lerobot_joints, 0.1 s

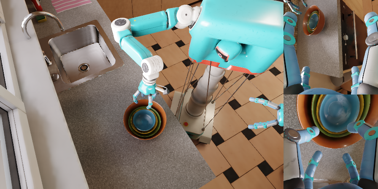R joints 53 75 -42 117 -103 92 -74, 451 -358 179, 25 -7 -97, 54 -82 20, 63, tips 0 -34 123, 44 0 123, 0 42 123, -32 0 123. L joints 56 45 -27 101 -69 79 -139, 437 95 284, -13 -82 -56, -96 24 -13, 126, tips 0 73 123, 73 0 123, 0 -73 123, -73 0 123. Torso joints 512. Camera 844 -239 954, -47 -16 -87, -29 96 -2
{"right_j1.pos": 53.2, "right_j2.pos": 75.2, "right_j3.pos": -41.9, "right_j4.pos": 116.8, "right_j5.pos": -103.4, "right_j6.pos": 92.0, "right_j7.pos": -73.8, "right_grip.pos": 50, "right_thumb_x.pos": 0.0, "right_thumb_y.pos": -34.4, "right_thumb_z.pos": 123.2, "right_index_x.pos": 43.8, "right_index_y.pos": 0.0, "right_index_z.pos": 122.9, "right_middle_x.pos": 0.0, "right_middle_y.pos": 42.1, "right_middle_z.pos": 123.3, "right_ring_x.pos": -32.3, "right_ring_y.pos": 0.0, "right_ring_z.pos": 123.1, "left_j1.pos": 55.6, "left_j2.pos": 45.2, "left_j3.pos": -27.5, "left_j4.pos": 101.1, "left_j5.pos": -68.7, "left_j6.pos": 78.8, "left_j7.pos": -139.2, "left_grip.pos": 100, "left_thumb_x.pos": 0.0, "left_thumb_y.pos": 72.7, "left_thumb_z.pos": 123.1, "left_index_x.pos": 72.8, "left_index_y.pos": 0.0, "left_index_z.pos": 123.1, "left_middle_x.pos": 0.0, "left_middle_y.pos": -72.8, "left_middle_z.pos": 123.1, "left_ring_x.pos": -72.8, "left_ring_y.pos": 0.0, "left_ring_z.pos": 123.1, "t1.pos": 512.1}

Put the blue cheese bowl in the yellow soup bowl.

{"right_j1.pos": 52.7, "right_j2.pos": 81.7, "right_j3.pos": -38.1, "right_j4.pos": 120.4, "right_j5.pos": -100.1, "right_j6.pos": 92.3, "right_j7.pos": -71.5, "right_grip.pos": 68, "right_thumb_x.pos": 0.0, "right_thumb_y.pos": -46.0, "right_thumb_z.pos": 123.2, "right_index_x.pos": 53.8, "right_index_y.pos": 0.0, "right_index_z.pos": 122.9, "right_middle_x.pos": 0.0, "right_middle_y.pos": 51.1, "right_middle_z.pos": 123.3, "right_ring_x.pos": -46.4, "right_ring_y.pos": 0.0, "right_ring_z.pos": 122.8, "left_j1.pos": 55.6, "left_j2.pos": 45.2, "left_j3.pos": -27.5, "left_j4.pos": 101.1, "left_j5.pos": -68.7, "left_j6.pos": 78.8, "left_j7.pos": -139.1, "left_grip.pos": 100, "left_thumb_x.pos": 0.0, "left_thumb_y.pos": 72.7, "left_thumb_z.pos": 123.1, "left_index_x.pos": 72.8, "left_index_y.pos": 0.0, "left_index_z.pos": 123.1, "left_middle_x.pos": 0.0, "left_middle_y.pos": -72.8, "left_middle_z.pos": 123.1, "left_ring_x.pos": -72.8, "left_ring_y.pos": 0.0, "left_ring_z.pos": 123.1, "t1.pos": 512.1}
